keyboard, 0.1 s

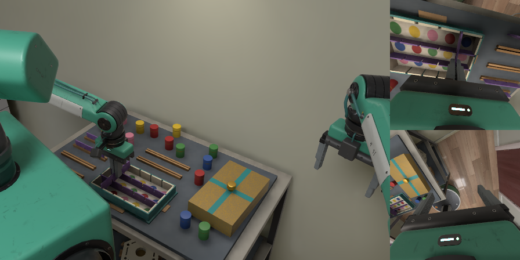R 355 542 611, 0 100 0, 72 0 -70, 110. L -203 795 874, 0 100 0, -86 0 51, 2. Base. Camera 858, 3 58 82, 100 -5 0

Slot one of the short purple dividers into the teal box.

L> f5 x2
